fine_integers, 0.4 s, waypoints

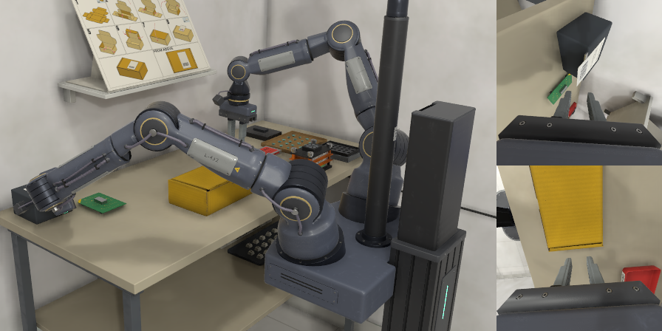R 528 -142 1010, 3 0 -100, 100 3 3, 28. L 680 376 964, 64 -67 -37, 50 0 87, 30. Base. Camera -617 1252 1604, 58 -74 -35, -78 -62 2
52798,-14231,100973,21784,22364,390,2802,68043,37572,96411,16530,10535,2613,3014,0,0,0

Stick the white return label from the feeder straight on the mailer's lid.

53004,-14762,101073,21774,22337,381,2802,68838,37675,94118,16466,10549,2662,3014,4,-13,-2
